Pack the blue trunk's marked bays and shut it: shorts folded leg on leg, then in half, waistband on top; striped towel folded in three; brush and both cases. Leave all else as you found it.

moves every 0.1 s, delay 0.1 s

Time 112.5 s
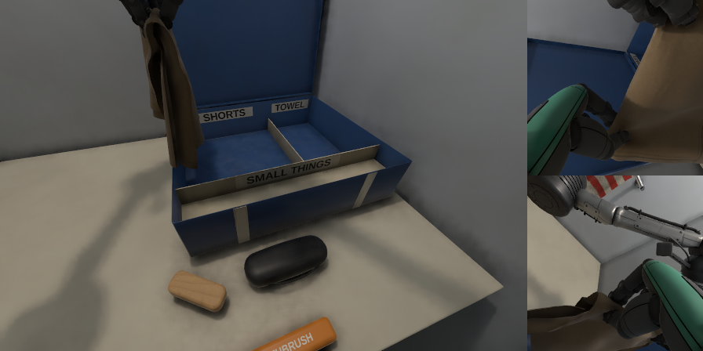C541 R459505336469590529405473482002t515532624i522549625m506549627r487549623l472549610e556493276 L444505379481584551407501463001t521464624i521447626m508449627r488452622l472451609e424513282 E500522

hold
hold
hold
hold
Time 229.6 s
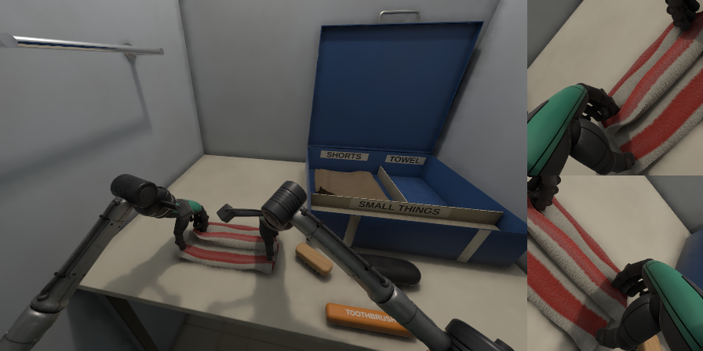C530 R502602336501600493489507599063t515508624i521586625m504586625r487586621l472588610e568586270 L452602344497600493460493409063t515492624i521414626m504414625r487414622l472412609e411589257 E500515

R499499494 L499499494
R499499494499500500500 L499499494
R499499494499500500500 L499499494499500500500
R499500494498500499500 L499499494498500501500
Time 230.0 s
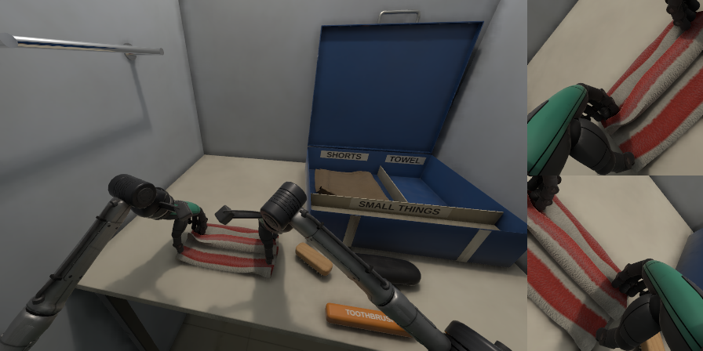C530 R501602333501600491489509599063t515508624i521586625m504586625r487586621l472588610e568587270 L452602341496600491460491409063t515492624i521414626m504414625r487414622l472412609e410589256 E500515

R499499494 L500499495
R499499495498500500500 L500499495499500501500
R499499494e502498501 L499500494499500500500
R499499494 L499499494498500500500
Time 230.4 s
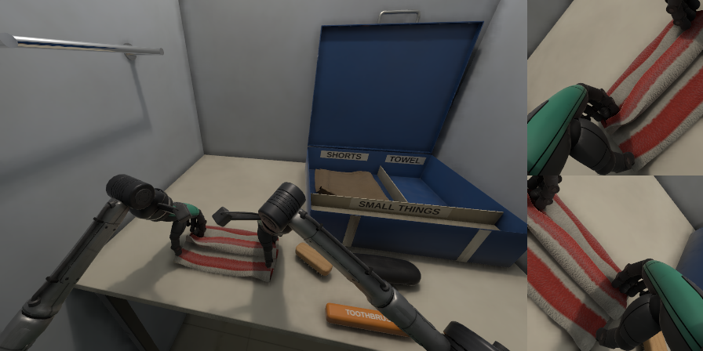C530 R501602331501599489489512599063t515508624i521586625m504586625r487586621l472588610e568587270 L451602339495599490460488409063t515492624i521415626m504414625r487414622l472412609e409589255 E500515

R499499494499500500500 L499499494
R500500495498500500500 L500499494499500501500
R500500497
hold
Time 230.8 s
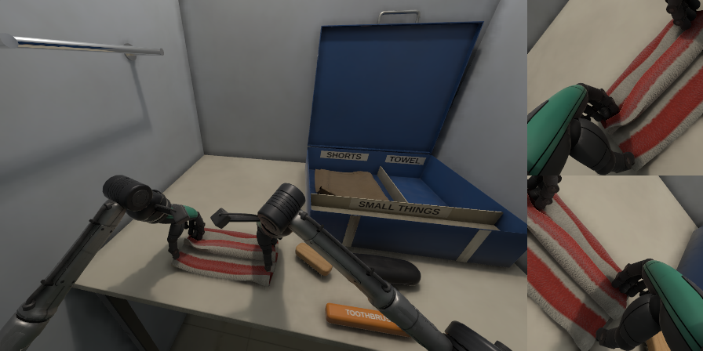C530 R501602329501599487489513599063t515508624i521586625m504586625r487586621l472588610e568587270 L451601336495599488460487409063t515492624i521415626m504414625r487414622l472412609e409589254 E500515

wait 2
R500498500 L500498500
R500497500 L500497500
R499497497 L499497497
R499498494 L499498494
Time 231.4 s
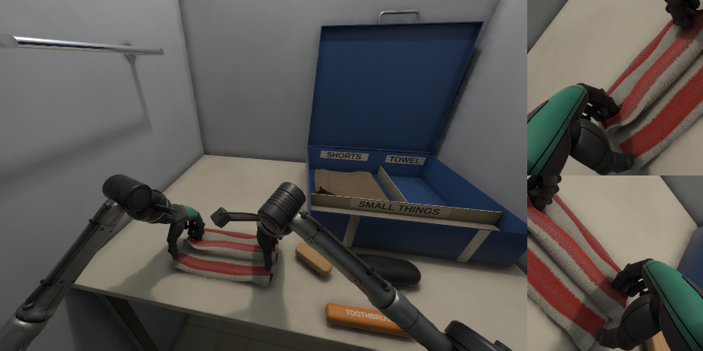C530 R501601328501599486489514598063t515508624i521586625m504586625r487586621l472588610e568587270 L451601336494599488460486409063t515492624i521415626m504414625r487414622l472412609e408589255 E500515

R499499491 L499499492
R499499491 L499499491
R499499492 L499499491
R499499492 L499499492
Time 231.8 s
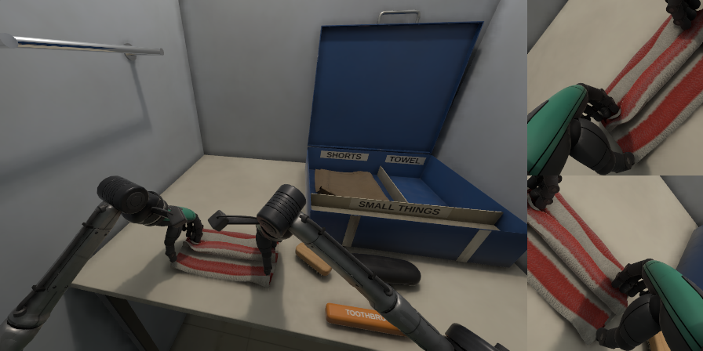C530 R500601326501599486489514598063t515508624i521585625m504586625r487586621l472588610e568587269 L450600333494599488460486409063t515492624i521414626m504414625r487414622l472412609e407589253 E500515

R499499492 L499499492
R499499492 L498499492
R498499492 L498499492
R499499492 L499500492
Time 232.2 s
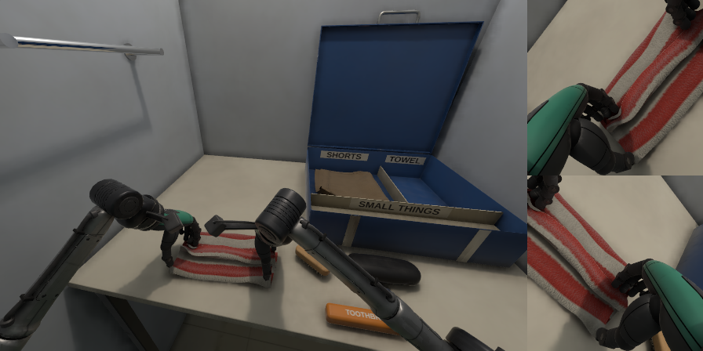C530 R500600322501599486489514598063t515508624i521585625m504586625r487586621l472588610e568588268 L450600330494599488460487409063t515492624i521414626m504414625r487414622l472412609e406590250 E500515

R499499495 L500500495
R500500498 L500499498
hold
hold
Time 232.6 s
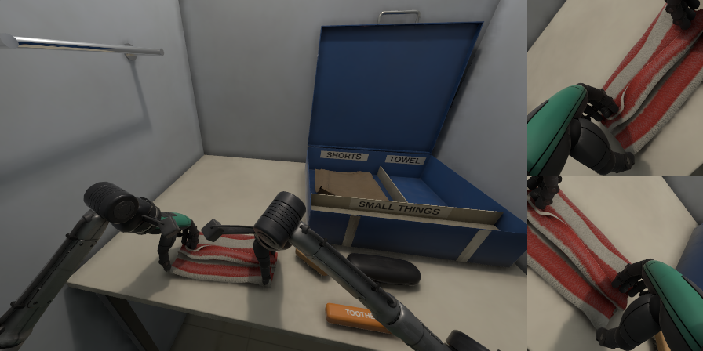C530 R499600320501599486489514598063t515508624i521585625m504586625r487586621l472588610e568589268 L449600328494599488460486409063t515492624i521415626m504414625r487414622l472412609e405590249 E500515

R499499496501500500500 L500499496
R499499492 L499499492501500499500
R499500490502500500500 L498499490
R499500490 L498499490502501499500
